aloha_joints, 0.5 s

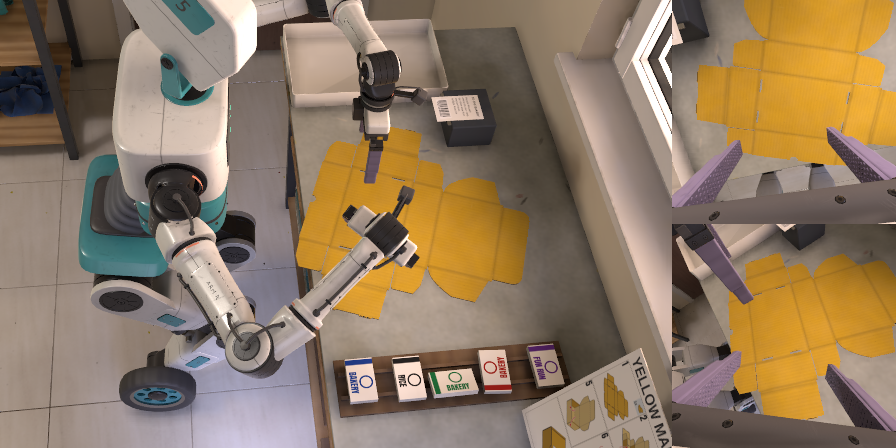R joints 81 65 -59 105 112 -89 -7, 444 -223 161, 8 51 -85, 79 -56 -26, 128. L joints 105 10 -83 83 -77 101 -105, 441 -4 161, 0 0 -100, 0 -100 0, 128. Torso joints 211. Base. Camera 203 -1147 1613, 9 55 -83, 100 -5 7
[1.827, 0.175, -1.441, 1.452, -1.337, 1.768, -1.825, 1.00, 1.415, 1.129, -1.023, 1.824, 1.963, -1.557, -0.128, 1.00, 0.211, 0.000, 0.000, 0.000]

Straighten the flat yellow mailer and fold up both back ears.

[1.827, 0.175, -1.441, 1.452, -1.337, 1.768, -1.826, 1.00, 1.718, 0.875, -1.349, 1.756, 1.887, -1.700, -0.214, 1.00, 0.210, 0.000, 0.000, 0.001]
